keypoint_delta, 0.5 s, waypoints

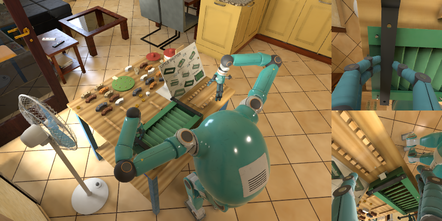R 313 947 1030, -19 98 -5, 29 0 -96, 126, tips 0 -75 145, 12 74 146, -12 74 147. L -164 1034 700, 0 100 -1, 66 0 75, 22, tips 0 20 144, 12 -19 146, -12 -19 146. Base. Camera 1122, 0 74 67, 100 0 0

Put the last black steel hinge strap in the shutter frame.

R500500500t500500500i500500501m500500500 L499502487490499489510500511t500476489i500520492m500519492 B500500500
